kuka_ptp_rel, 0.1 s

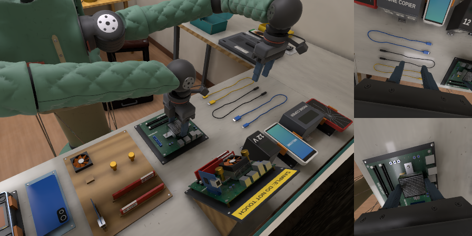R joints 109 -9 -100 95 -72 76 -3, 534 372 44, 0 0 -100, 98 22 0, 60. L joints 52 100 -36 111 101 -102 28, 519 690 170, 0 0 -100, 22 -98 0, 44. Torso joints 511. Camera 975 165 583, -64 29 -71, 39 92 3

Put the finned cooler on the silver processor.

R: GRIP(70.5)
